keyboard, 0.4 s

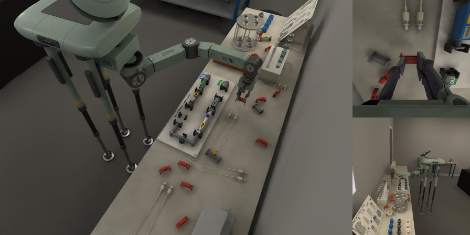R 380 995 870, 0 100 0, -86 0 51, 27. Base. Camera 1080, 0 81 59, 100 1 0

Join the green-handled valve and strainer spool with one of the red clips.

> a67 r44 w27 x26
